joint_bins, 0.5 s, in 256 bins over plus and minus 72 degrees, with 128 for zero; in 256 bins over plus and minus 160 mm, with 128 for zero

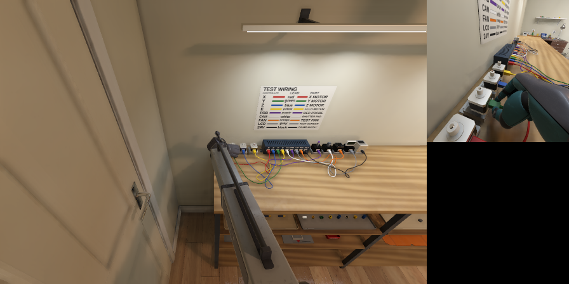R joints 7 77 257 -49 -62 129, 848 -232 895, 53 -16 -83, -29 -96 0, 0, tips 12 40 120, 15 64 122, 7 33 70, -8 29 64, -17 31 57. Torso joints 714. Base. Camera 33 146 1704, 74 -23 -63, -30 -95 0

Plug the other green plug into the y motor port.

128 128 130 128 128 128 0 124 118 135 126 140 135 128 128 128 128 128 128 128 128 128 128 128 128 128
